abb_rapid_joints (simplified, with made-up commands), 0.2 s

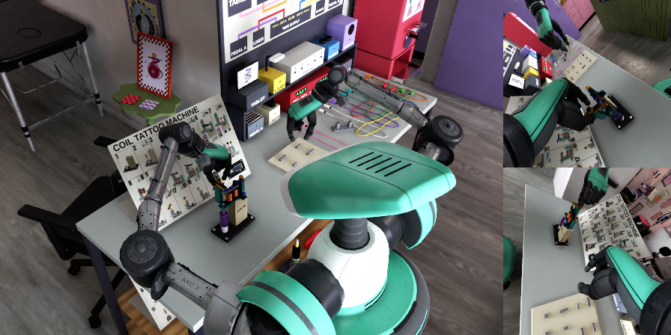R joints -15 91 39 104 118 -78 -38, 423 -366 1120, 0 0 -100, 59 81 0, 15, tips 15 26 125, 15 68 125, 6 43 74, -10 40 66, -21 39 59. L joints 97 17 -76 74 113 -77 -43, 484 -74 1103, -1 -1 -100, 19 98 -1, 8, tips 15 -31 124, 15 -64 125, 7 -44 74, -9 -40 66, -21 -39 60. Torso joints 279. Base. Camera -223 566 1950, 51 -56 -65, -74 -67 0
T_ROB_R: MoveAbsJ [-15.2,91.2,38.7,103.7,118.4,-78.2,-37.6], v10, fine, tool0;
T_ROB_R: g_MoveTo 14.5;
T_ROB_R: Set_thumb [15.2,26.1,124.7];
T_ROB_R: Set_index [14.7,67.9,125.5];
T_ROB_R: Set_middle [6.2,43.2,74.0];
T_ROB_R: Set_ring [-9.5,40.0,65.6];
T_ROB_R: Set_little [-21.0,38.8,59.4];
T_ROB_L: MoveAbsJ [97.0,16.7,-75.9,74.1,113.4,-77.1,-43.2], v10, fine, tool0;
T_ROB_L: g_MoveTo 8.3;
T_ROB_L: Set_thumb [14.7,-30.6,124.3];
T_ROB_L: Set_index [15.1,-64.0,125.1];
T_ROB_L: Set_middle [6.7,-43.9,74.0];
T_ROB_L: Set_ring [-9.4,-39.7,66.2];
T_ROB_L: Set_little [-21.2,-38.7,59.8];
Set_torso [278.8];
Set_base [0.0,0.0,0.0];

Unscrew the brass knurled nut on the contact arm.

T_ROB_R: MoveAbsJ [-15.2,91.1,38.7,103.8,118.4,-78.3,-37.6], v10, fine, tool0;
T_ROB_R: Set_thumb [15.1,25.6,124.7];
T_ROB_R: Set_index [14.7,68.3,125.4];
T_ROB_R: Set_middle [6.1,43.4,74.3];
T_ROB_R: Set_ring [-9.6,39.9,65.4];
T_ROB_R: Set_little [-20.7,39.0,58.8];
T_ROB_L: MoveAbsJ [97.0,16.7,-75.9,74.0,113.4,-77.1,-43.2], v10, fine, tool0;
T_ROB_L: g_MoveTo 1.8;
T_ROB_L: Set_thumb [14.7,-35.6,124.3];
T_ROB_L: Set_index [15.1,-60.1,125.1];
T_ROB_L: Set_middle [6.6,-44.0,73.6];
T_ROB_L: Set_ring [-9.4,-39.7,66.3];
T_ROB_L: Set_little [-21.0,-39.1,59.5];
Set_base [0.2,-0.1,0.0];
